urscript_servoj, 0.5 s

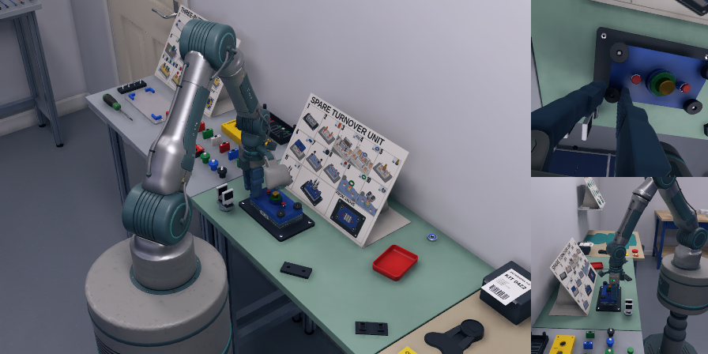R joints -16 36 117 0 27 -145, 487 129 927, -1 -1 -100, -32 -95 1, 23. Torso joints 260. Base. Camera -745 -1081 2218, 59 56 -58, 68 -74 -2
servoj([-0.2767, 0.6221, 2.0490, -0.0068, 0.4768, -2.5288])
rq_move(190)
set_torso([0.260])
set_base([0.000, 0.000, 0.0000])

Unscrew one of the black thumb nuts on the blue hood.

servoj([-0.2719, 0.6167, 2.0579, 0.0020, 0.4717, -2.4206])
rq_move(148)
set_base([0.000, 0.000, -0.0001])
